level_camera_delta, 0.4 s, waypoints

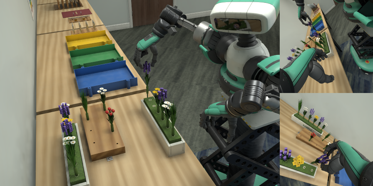R 1 523 1068, -1 100 0, -98 -1 -21, 34, tips 15 21 124, 24 69 125, 6 70 125, -10 43 56, -22 42 51. L 226 578 678, -1 100 0, 46 1 -89, 68, tips 15 -5 124, 21 -88 125, 4 -88 126, -13 -89 121, -27 -88 109. Base. Camera 807, -3 53 85, 100 5 0

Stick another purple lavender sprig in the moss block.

R530530488500500499486t501513498i499494499m500494498r500500500l500500500 L500499499500500500501t500500500i500499500m500500500r500500500 B500500500
